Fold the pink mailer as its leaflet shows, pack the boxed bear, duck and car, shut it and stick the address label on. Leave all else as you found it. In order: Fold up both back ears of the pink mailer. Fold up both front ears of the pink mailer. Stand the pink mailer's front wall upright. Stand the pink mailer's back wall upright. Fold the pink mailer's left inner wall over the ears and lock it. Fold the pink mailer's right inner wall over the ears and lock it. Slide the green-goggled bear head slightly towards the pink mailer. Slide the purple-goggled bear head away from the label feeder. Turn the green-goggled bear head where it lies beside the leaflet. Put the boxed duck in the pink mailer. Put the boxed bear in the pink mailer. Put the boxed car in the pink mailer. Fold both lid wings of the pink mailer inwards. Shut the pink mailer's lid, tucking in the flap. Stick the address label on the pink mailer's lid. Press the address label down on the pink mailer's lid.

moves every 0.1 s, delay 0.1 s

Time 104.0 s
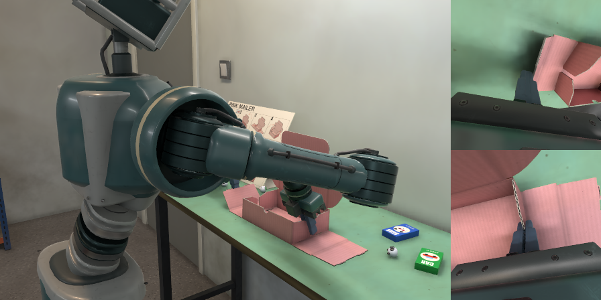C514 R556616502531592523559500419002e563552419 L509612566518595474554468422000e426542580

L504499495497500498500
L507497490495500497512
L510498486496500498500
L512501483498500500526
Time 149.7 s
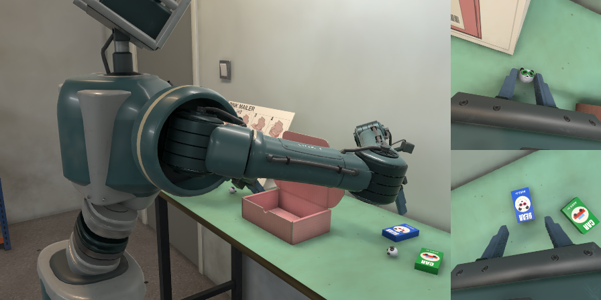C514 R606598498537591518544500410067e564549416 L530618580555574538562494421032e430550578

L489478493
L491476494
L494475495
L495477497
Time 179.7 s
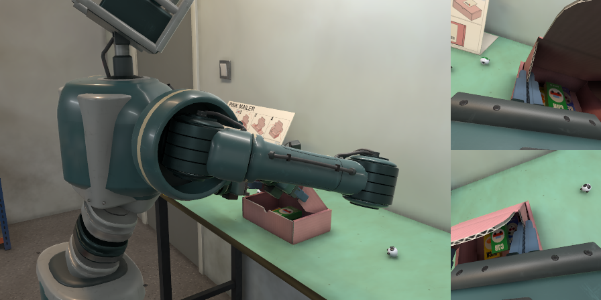C514 R550592501564564542552504415008e563553419 L526596540578526557560495420002e451556572

hold
R499500501
R497498499
R487486493500499500500
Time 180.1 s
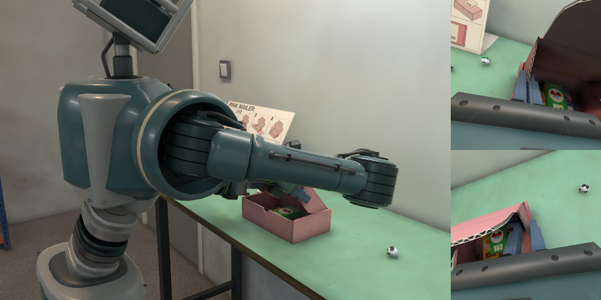C514 R550592501564564542551504414016e563553420 L526596540578526558561495421002e451556571

R480474483500498500500
R497473468497496499500e506481472
R522477459494493497526e506475441
R528478469488486495500e502470444
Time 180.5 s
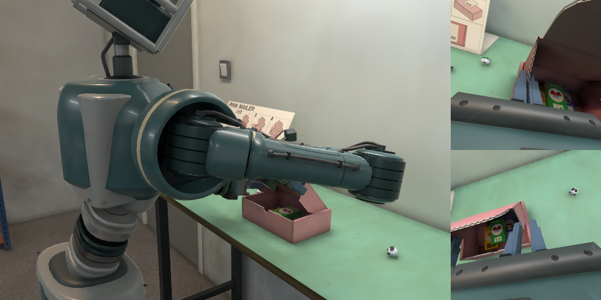C514 R550581489563565543557500418018e565546408 L525596540578526558561496421002e451556571

R521476487482480493500e500468465
R515472503479476492500
R513471509478475492500
R510473512478475492500
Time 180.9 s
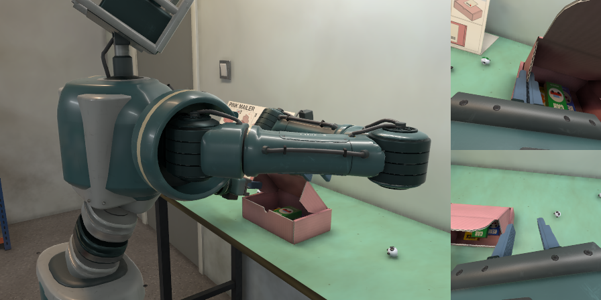C514 R557571487557570544578472444042e566533399 L526596540578526558560496420002e451557571

R506476515478475491500
R501484517478475491500
R497491517479475491500
R494497518479475491500e500483522
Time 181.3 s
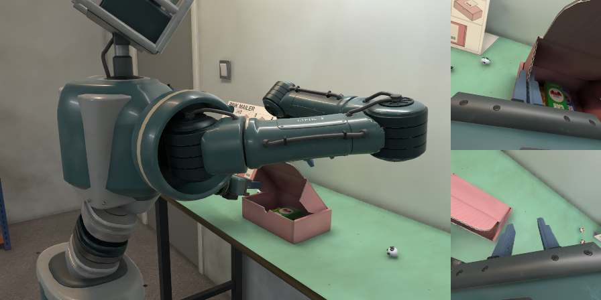C514 R558563494551576541585450487042e566524405 L526596540578526558561496421002e451557571

R492500519479475491500e499484526
R490501520478475492500e498485529
R487502521479476492500e496486533
R481502530484481493500
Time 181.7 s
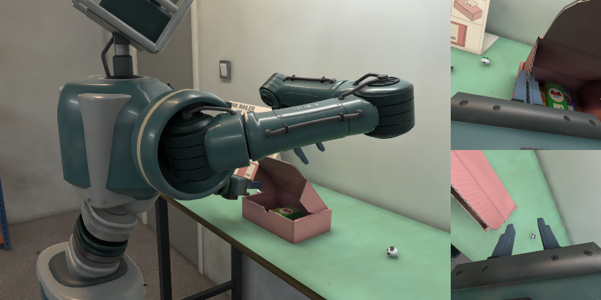C514 R553564502548581535575442533042e564518417 L526596540578526558561496421002e451556571

R476503538490487496500
R474503539495494498500
R478503531
R483505516
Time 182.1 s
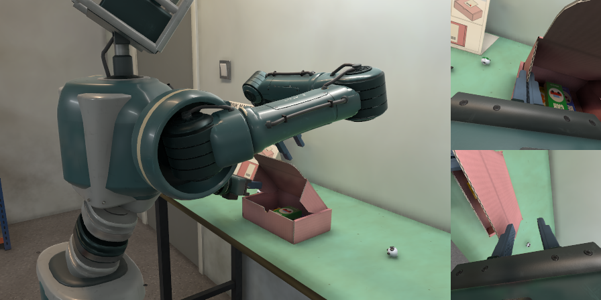C514 R543565516547582532567443547042e560516436 L526596540578526558561496421002e451556571

R488507502
R490509494
R490510493
R490513493
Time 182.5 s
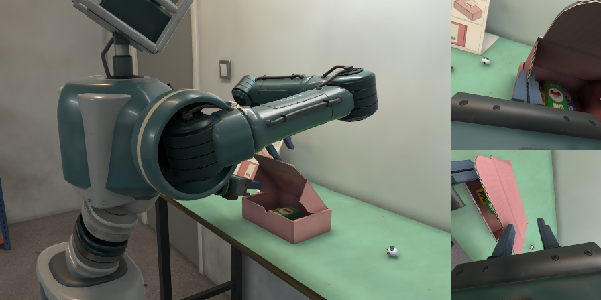C514 R538568516548581533567442546041e559517438 L525596540578525558560496420002e451557571

R491516494e500504502
R493519495 L501500501
R496521497
R500522499
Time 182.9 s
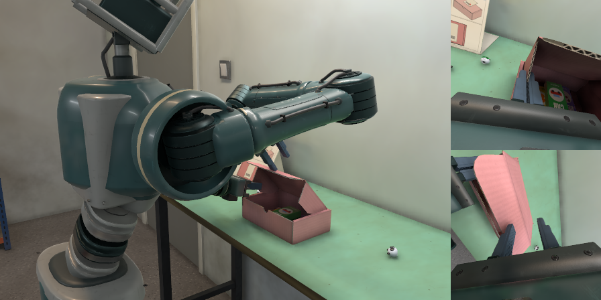C514 R536574514548581533567442546041e559520439 L525597540578525557560495420002e451557571

R503521501
R503515501
hold
hold
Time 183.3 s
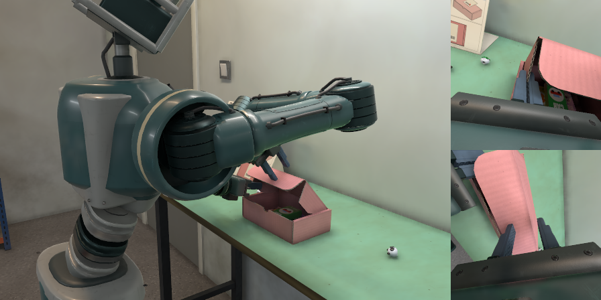C514 R536579514547582533567442546041e559523440 L526596540578526557560495420002e451557571

hold
L500500501500500501514
hold
hold
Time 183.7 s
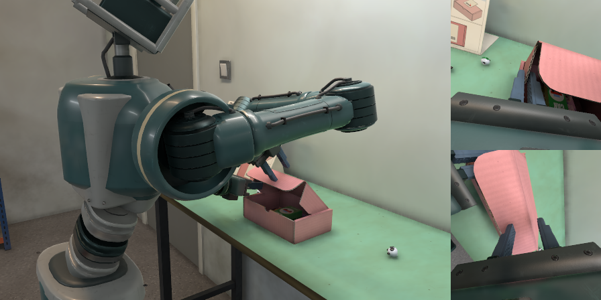C514 R536579514547582533567442546042e559523440 L526596540578526557560496420016e451556572

hold
L492500493499499500500
L477500483e503509495
L467497493498499502500e489500505
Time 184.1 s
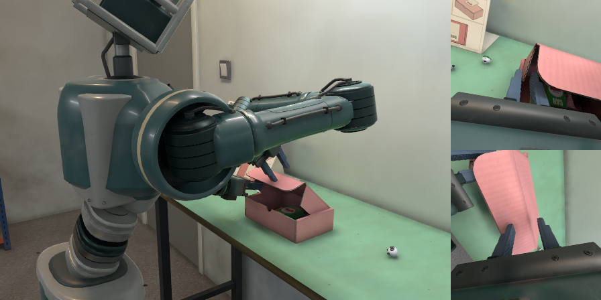C514 R536580514547582533567443546042e559523440 L521596537577526558561495421016e451558571

L465490523495501506500e458477521
L476488544491502511500e435457531
L492489546485503516500e435450523
L508493537482504520500e454455511
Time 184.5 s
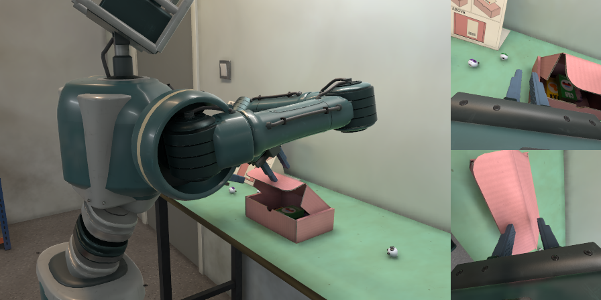C514 R536579514547582533567442546042e559523440 L511592550573544551560494420016e430544580

L520495529480505521500e475461505
L526497523480505521500
L527497521480505521500
L527497520480505521500e517487498
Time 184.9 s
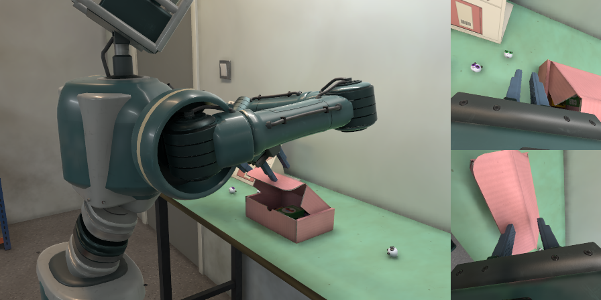C514 R536579514547582533567443546042e559523440 L521591561558576529556489418016e425530580

L529495519479505522500e528500497
L529497516478505523540
L534499505480505520540
L541503491483505517540
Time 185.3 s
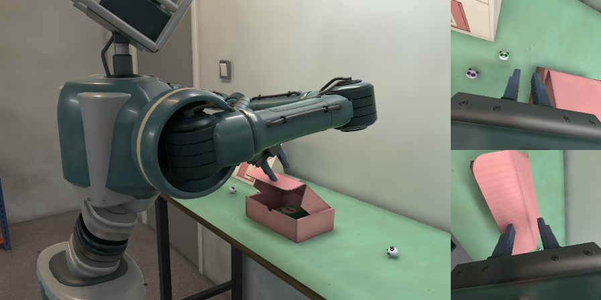C514 R536580514547582533567443546042e559523440 L534589568533594500555480419031e441530578

L546507475487504514540
L547511462491502510540
L544517456494501508540
L540522455495501506540
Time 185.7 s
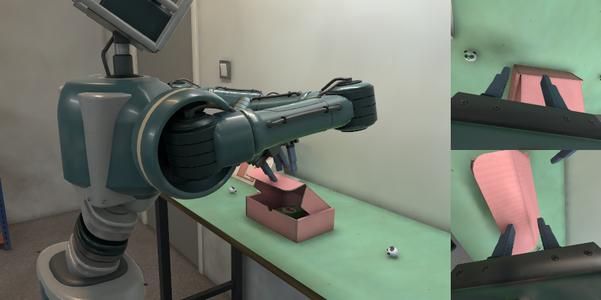C514 R536580514547582533567443546042e559523440 L553593554517597483555477420067e469534565

L530525460497501504534e539513463
L518525470499500501500e521510477
L508517484
hold
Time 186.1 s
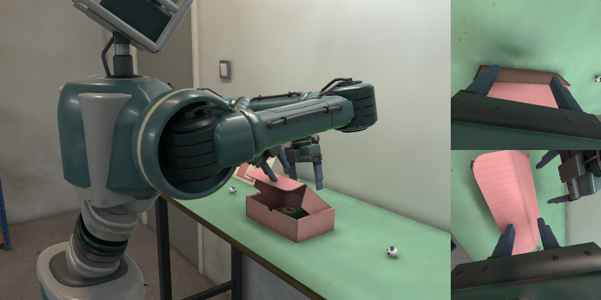C514 R536580514547582533567443546042e559523440 L562603541513597480555476420101e480539554

hold
hold
L498509498
L496517496
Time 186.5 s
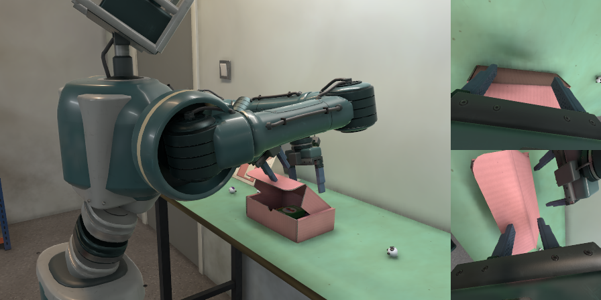C514 R536580514547582533567442546042e559523440 L562604540514597480555476420101e480540554

L494520495
R501501500 L494517495
R503505501500499500500 L495511496
R505510502 L498504498
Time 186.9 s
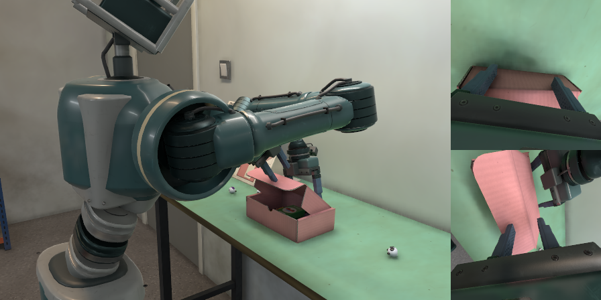C514 R537580514547582533567443547042e560523439 L560611539514597480555476420101e479543556

R507513504
R508514505
R507517504
R504519503
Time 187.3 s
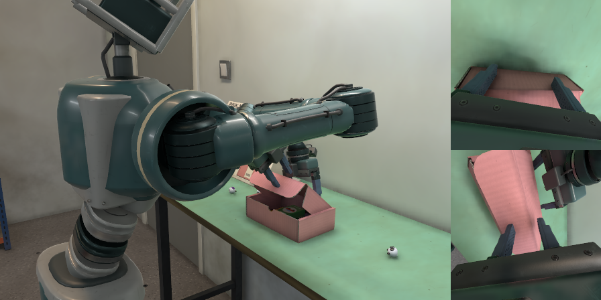C514 R538585515546582533567443547042e560526439 L560611539514597480555476420101e478543556

R504519502
R504516502
R505513503e499503503
R506511503
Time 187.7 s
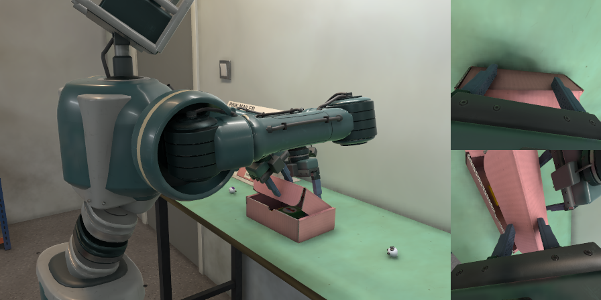C514 R539592516546582533567443547042e560530440 L560611539514597480556476420101e478543556

R504511502
R501512500
R500509500
R501505500
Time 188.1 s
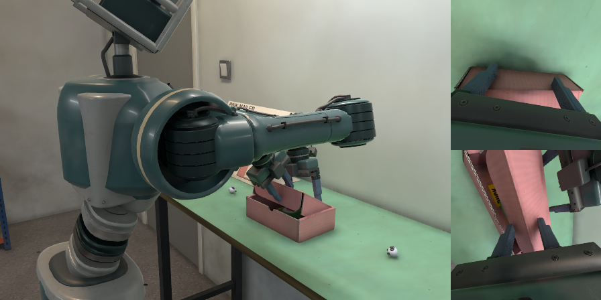C514 R540595516547582533567443547042e560531441 L560611539514597480556476420101e478543556

hold
hold
R503508501
R504513502500499500496
R503511501500499499500
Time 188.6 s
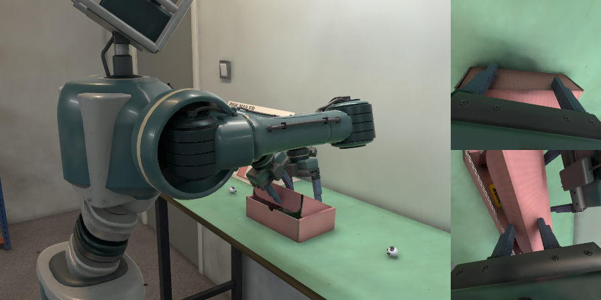C514 R540597516547582533567443547042e560533441 L560611539514597480556476420101e478543556

R501505500500500499505
R500502499498500503500
R499502498496500507500
R499501498495500509497
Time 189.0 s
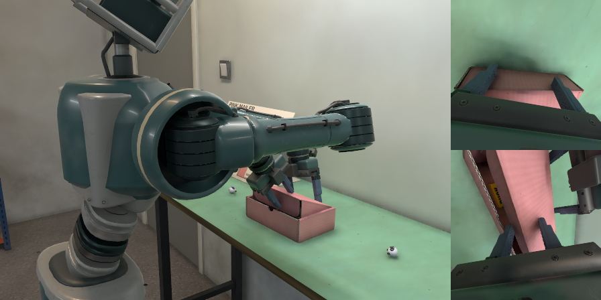C514 R539599516545583532567445549047e560533441 L560611539514597480556476420101e478543556

R498502498494500509507
R497502498493500511500
R496502497492501512512
R495503496492501511500
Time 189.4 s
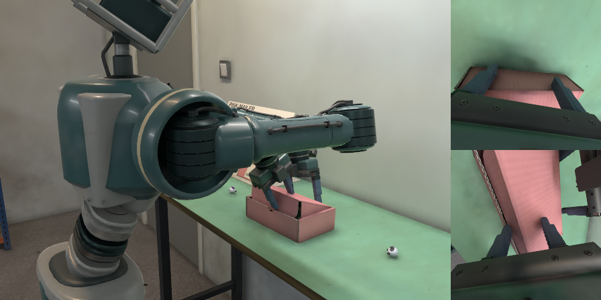C514 R538599515532592524574460554059e560533440 L560611538514597480556476420101e478543556

R494503496493500510500
R496507497495500508500
R498511498497500505500
R499514499498500503500
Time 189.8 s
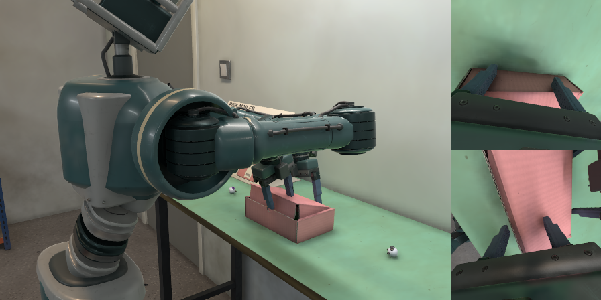C514 R537600514521596516578474556062e560535440 L560611538514597480555476420101e478543556

R499515499498500503500
R499514499498500503500
R499513499498500502500
R499508499
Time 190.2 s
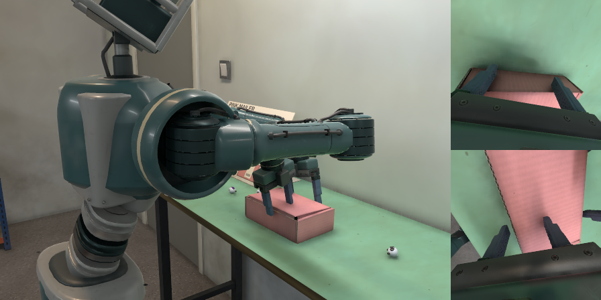C514 R536606514518598513579478557062e560538440 L560611538514597480555476420101e479543556

hold
hold
hold
R499501500e500495501 L500498500
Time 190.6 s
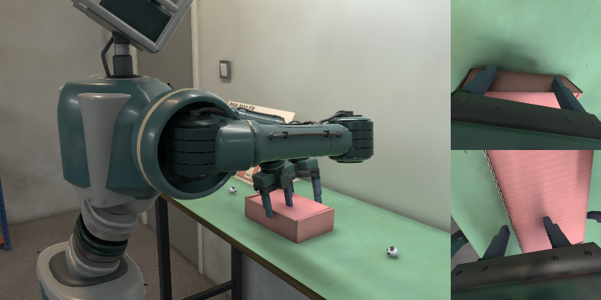C514 R536607514518598513579478557062e560538440 L560611538514597480555476420101e479543556

R499494500e500490501 L500492500e500491500
R500485500e500483500 L500483501e500482500
R501476500500500501500e500477499 L501475501e500476500
R500474499e501476499 L500474500e500477500
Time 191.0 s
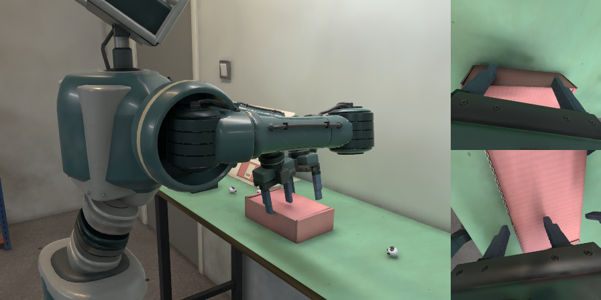C514 R536601513517598512579479557062e560532440 L560604538514597480555476420101e478537556

R500473500e500476499 L500474500e500476500
R500476500e500477500 L500476500e500476500
R500481500e500479501 L500481500e500478499
R500489500e500485501 L500489500e501485499
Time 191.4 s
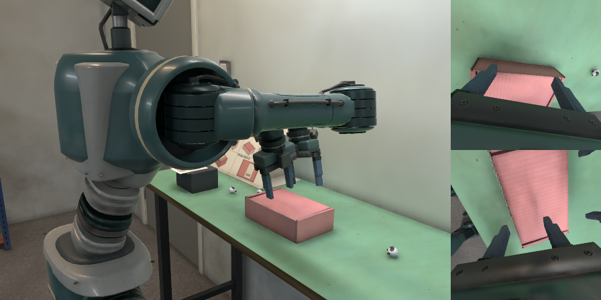C514 R536591513517598512580479557062e560522440 L560594538514597480555476420101e478527556

hold
hold
hold
hold
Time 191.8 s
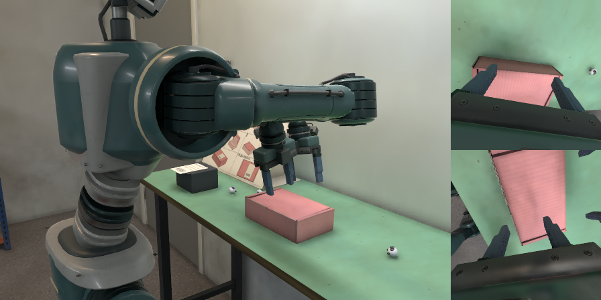C514 R536590513517598512580479557062e560521440 L560594538514597480555476420101e479525556

hold
L491499510501501500496
L482497519503503499500
L476496523512508497500
